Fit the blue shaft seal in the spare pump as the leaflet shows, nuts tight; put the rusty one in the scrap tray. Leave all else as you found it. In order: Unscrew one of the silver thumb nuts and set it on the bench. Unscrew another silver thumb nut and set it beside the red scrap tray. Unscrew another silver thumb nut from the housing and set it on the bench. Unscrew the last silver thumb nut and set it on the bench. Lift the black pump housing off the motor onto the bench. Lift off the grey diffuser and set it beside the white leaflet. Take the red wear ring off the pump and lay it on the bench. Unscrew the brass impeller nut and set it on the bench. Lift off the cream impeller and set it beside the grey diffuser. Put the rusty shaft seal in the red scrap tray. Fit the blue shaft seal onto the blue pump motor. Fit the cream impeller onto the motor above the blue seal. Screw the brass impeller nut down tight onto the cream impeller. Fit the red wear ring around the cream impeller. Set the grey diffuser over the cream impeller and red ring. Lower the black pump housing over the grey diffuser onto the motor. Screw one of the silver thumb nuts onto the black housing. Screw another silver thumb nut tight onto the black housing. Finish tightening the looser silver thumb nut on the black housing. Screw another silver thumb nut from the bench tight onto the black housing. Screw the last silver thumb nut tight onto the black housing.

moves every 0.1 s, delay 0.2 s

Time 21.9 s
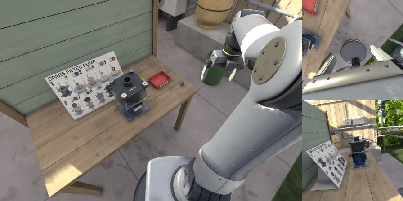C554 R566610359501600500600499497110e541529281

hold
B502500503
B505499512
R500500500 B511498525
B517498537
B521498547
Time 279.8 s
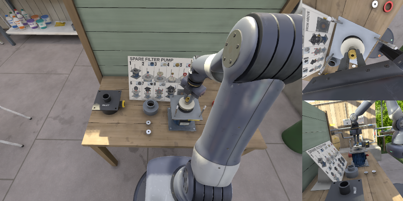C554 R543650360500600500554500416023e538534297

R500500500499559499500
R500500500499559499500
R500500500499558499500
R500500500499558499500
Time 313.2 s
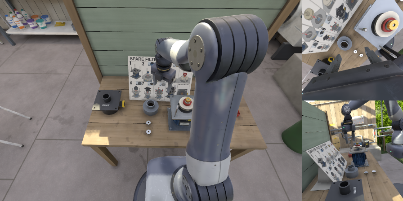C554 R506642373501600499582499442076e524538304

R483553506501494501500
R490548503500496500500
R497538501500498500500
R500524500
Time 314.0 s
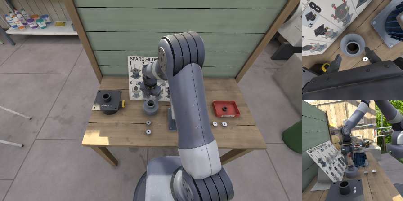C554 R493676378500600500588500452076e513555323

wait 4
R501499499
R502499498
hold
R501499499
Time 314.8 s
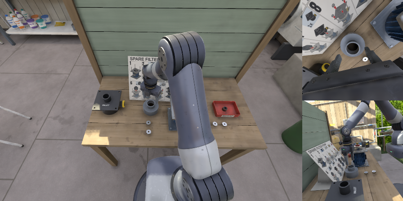C554 R493676378500600500588500452076e513555323

hold
hold
R501512499
R501525499
R501527500
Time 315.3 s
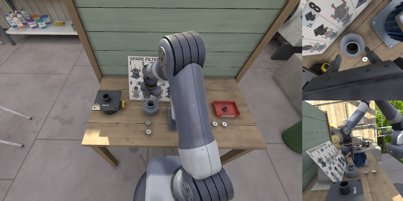C554 R493676378500600500588500452076e513555323

R500523500
R500516499
R501509499
R501503499
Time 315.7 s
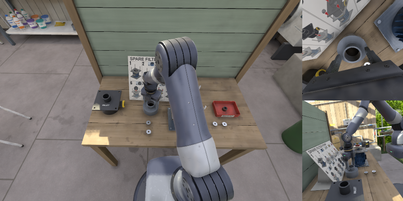C554 R493688378500600500588499452076e511561328

hold
hold
R500499500501500500492
R500499500501500500460
R501498499500500501460
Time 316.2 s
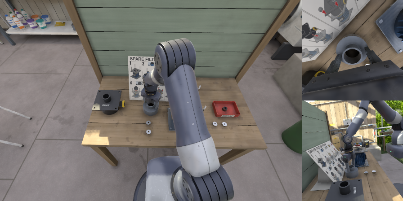C554 R493689378500600500588500452076e511563330

R501498499500500501460
R501499499500500500460
R501499499500500500490
R501499499500500500490
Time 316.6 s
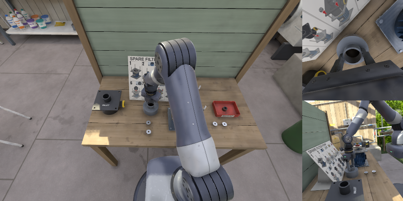C554 R493689378500600500588501452055e511562329

R501498500500500500490
R500490499
R500478499
R501464499500498500500
R502453499500497500500
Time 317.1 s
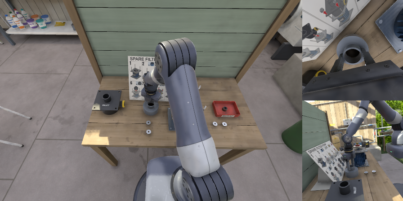C554 R493688378500600500588500452055e511562329

R504445498500497500500
R505443497500496500500
R507442496500496500500
R509443496500496500500
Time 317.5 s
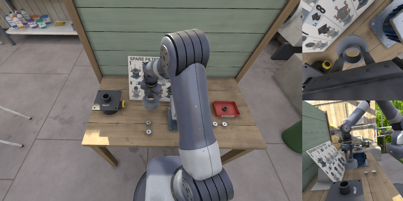C554 R494668378500600500589500455055e515551319

R512443495500495500500
R514445494500495500500
R518445493500495500500
R522448491500495500500
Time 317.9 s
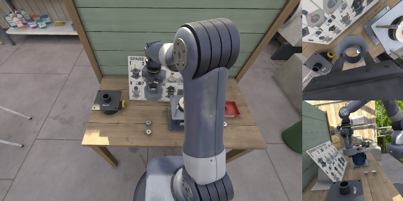C554 R498643376500600501592500462055e521540307

R528451489500495500500
R534455487500495500500
R540464484499496500500
R546474482499496500500
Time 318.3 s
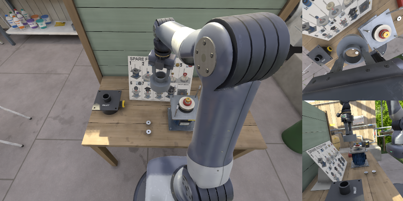C554 R507620372500600501595500469055e527533294

R550490481500496500500
R551504480500496500500
R546521482500496499500
R536534486500497499500
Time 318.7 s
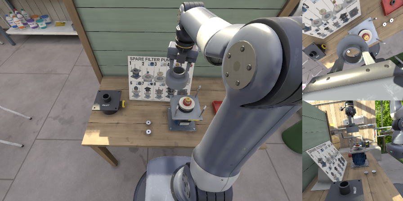C554 R527608365499600500597501475055e534529283

R522544492500498499500
R509548497
R502544499
R500538499
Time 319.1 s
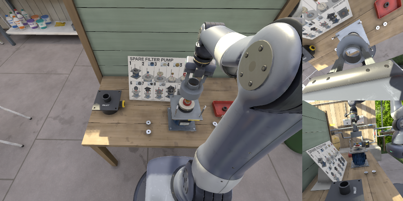C554 R543622360500600500598500480055e537529282

R500526499
R500514499
R500505499
hold
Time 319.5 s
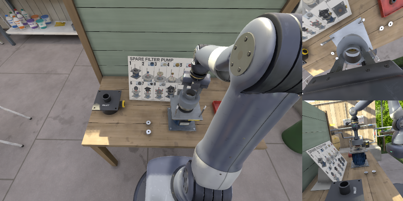C554 R543639359500600500598500480055e538531290

R500499500
hold
hold
hold
hold
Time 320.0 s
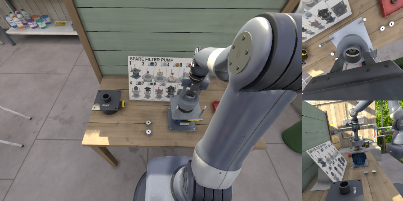C554 R543640360500600500598500480055e538532291

hold
R501500500
R501502500
R500504500
R500505499
R500505499
R500505499
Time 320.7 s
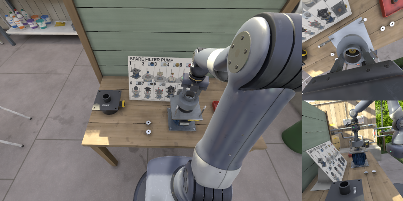C554 R543642360500600500598500480055e538532292

R500505500
R501504500
R501504499
R500504499
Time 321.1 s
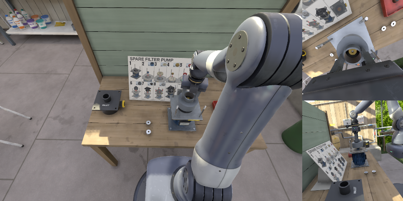C554 R543645360500600500598500480055e538533293

R500505499
R500505499
R501505500
R501504500
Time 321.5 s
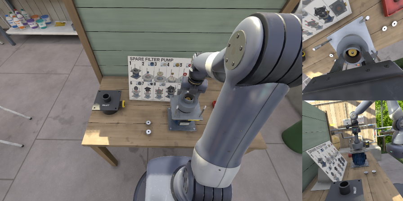C554 R543647360500600500598500480055e538533295

R500504499
R500503499
R500502499
R501502500
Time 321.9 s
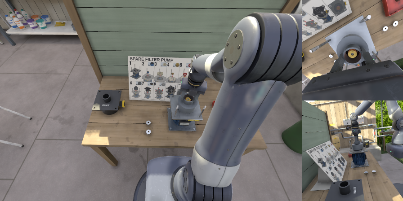C554 R543649360500600500598500480055e538534296

R500502500
R500502500
R500502499
R501502499
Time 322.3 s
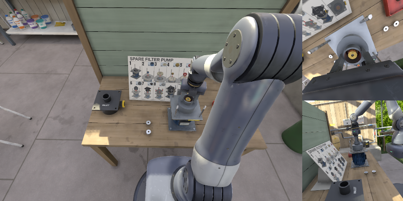C554 R543650360500600500598500480055e538534297

R501502499
hold
R500500499
hold
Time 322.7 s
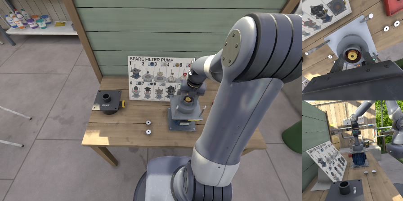C554 R543652360500600500598500480055e538534298

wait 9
R500500500500500500522
hold
hold
R501499499
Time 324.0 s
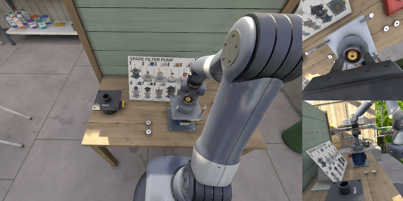C554 R543652360500600500598500480060e538534298

hold
hold
R500497500
R500488500500500501500
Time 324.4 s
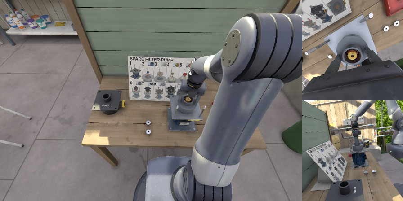C554 R543651360500600500598500480077e538534298

R499477500500499501496
R495465500
R486458502500498500500
R471461505500497500500
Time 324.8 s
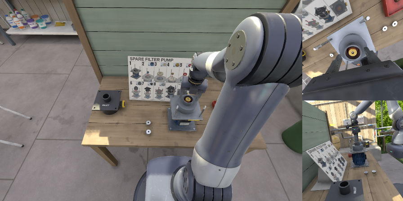C554 R543644360500600500598500481073e538533295

R457470508500496500500
R449480510500496500500
R445487511500496500500
R444493511500495500500
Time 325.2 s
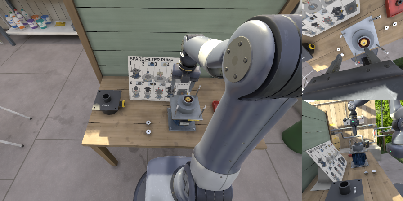C554 R528629363500600501599500486073e534530287

R443498511500495501500
R443502511500495501500
R442504511500495501500
R444506511500495501500
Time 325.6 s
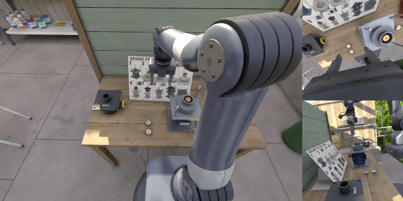C554 R502626367500600500600500493073e527532292

R445509511500495501500
R445511510500494500500
R445513510500494500500
R445515511500495501500
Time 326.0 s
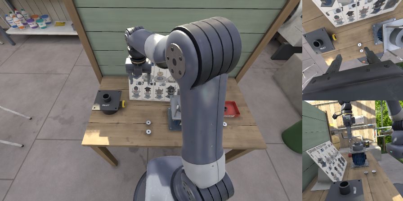C554 R477630371500600500600500500073e516538301

R447517511501495501500
R447520510501495501500
R450523510500495501500
R452527510500495501500
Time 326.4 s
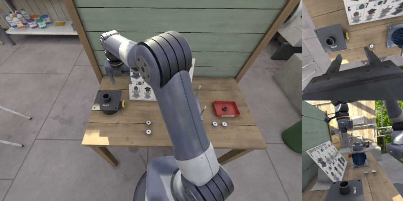C554 R452637376501600500600499509073e501549310

R454532509500496501500
R459537508501497501500
R468540506501497500500
R481537504500497500500
